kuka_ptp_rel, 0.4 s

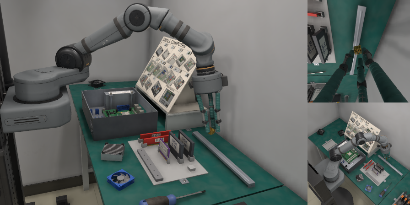R joints -34 63 49 69 -25 57 1, 637 -206 90, 14 -22 -96, 65 75 -8, 26. Torso joints 717. Base. Camera 102 -894 491, 37 86 -35, 93 -37 5

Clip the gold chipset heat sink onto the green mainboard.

PTP_REL {A1 -3.35, A2 6.21, A3 -6.81, A4 4.16, A5 -2.03, A6 9.64, A7 12.89}
GRIP(18.9)
SET_torso({t1 0.8})
